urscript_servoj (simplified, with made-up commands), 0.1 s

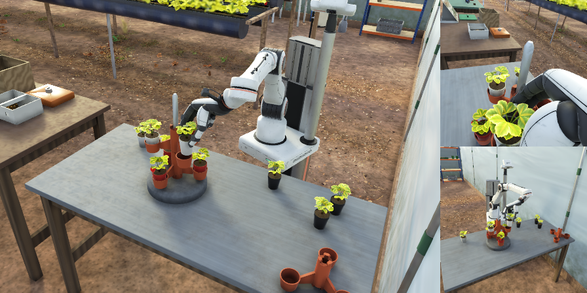R joints -26 29 62 -88 125 97, 694 98 292, 42 -16 -89, -34 -94 1, 49, tips 21 31 177, 34 102 178, 9 101 178, -15 61 79, -31 60 72. Torso joints 335. Base. Camera 1424 971 967, -61 -59 -53, -72 70 4
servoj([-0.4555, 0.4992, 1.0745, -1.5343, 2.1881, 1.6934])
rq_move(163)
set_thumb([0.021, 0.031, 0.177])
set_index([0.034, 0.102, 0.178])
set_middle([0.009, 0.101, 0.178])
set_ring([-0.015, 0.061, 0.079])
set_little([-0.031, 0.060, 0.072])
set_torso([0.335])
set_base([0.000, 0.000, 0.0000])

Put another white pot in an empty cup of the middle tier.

servoj([-0.4326, 0.5372, 1.0294, -1.5632, 2.2409, 1.6827])
rq_move(191)
set_thumb([0.022, 0.040, 0.175])
set_index([0.033, 0.096, 0.177])
set_middle([0.009, 0.098, 0.177])
